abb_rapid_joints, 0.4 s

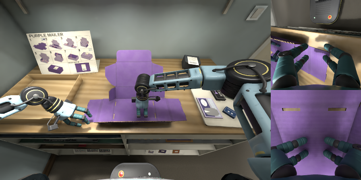R joints 96 21 -111 101 -88 70 77, 420 -33 -3, 1 0 -100, -100 -2 -1, 36, tips 19 -26 111, 19 26 110, -19 26 110, -19 -26 111. L joints 58 93 -72 127 -71 65 119, 338 259 41, -3 -48 -88, -5 88 -48, 40, tips 18 28 131, 19 -28 131, -19 -28 132, -19 28 131. Torso joints 653. Base. Head 0 49. Camera 127 1 511, 66 0 -75, 0 -100 0
T_ROB_R: MoveAbsJ [96.1,20.9,-111.2,101.0,-88.1,70.2,77.4], vmax, fine, tool0;
T_ROB_R: g_MoveTo 35.6;
T_ROB_R: Set_thumb [18.6,-26.1,110.7];
T_ROB_R: Set_index [18.6,25.7,110.5];
T_ROB_R: Set_middle [-18.6,25.7,110.4];
T_ROB_R: Set_ring [-18.6,-26.3,110.6];
T_ROB_L: MoveAbsJ [58.3,92.8,-72.3,127.0,-70.5,64.8,118.8], vmax, fine, tool0;
T_ROB_L: g_MoveTo 40.0;
T_ROB_L: Set_thumb [18.3,28.4,131.3];
T_ROB_L: Set_index [18.6,-27.9,131.1];
T_ROB_L: Set_middle [-18.6,-28.1,131.5];
T_ROB_L: Set_ring [-18.6,27.8,131.4];
Set_torso [652.7];
Set_base [0.0,0.0,0.0];
Set_head [0.0,48.7];

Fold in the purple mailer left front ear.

T_ROB_R: MoveAbsJ [95.2,20.5,-111.9,100.4,-88.8,69.5,77.5], vmax, fine, tool0;
T_ROB_R: g_MoveTo 42.6;
T_ROB_R: Set_thumb [18.6,-30.0,112.7];
T_ROB_R: Set_index [18.6,32.7,114.5];
T_ROB_R: Set_middle [-18.6,33.7,114.4];
T_ROB_R: Set_ring [-18.6,-30.7,112.7];
T_ROB_L: MoveAbsJ [55.8,99.3,-72.9,136.7,-67.9,66.7,123.4], vmax, fine, tool0;
T_ROB_L: g_MoveTo 40.2;
T_ROB_L: Set_index [18.6,-28.6,131.0];
T_ROB_L: Set_middle [-18.6,-27.8,131.5];
T_ROB_L: Set_ring [-18.6,27.9,131.3];
Set_torso [651.8];
Set_base [0.0,0.1,0.0];
Set_head [-0.1,48.5];
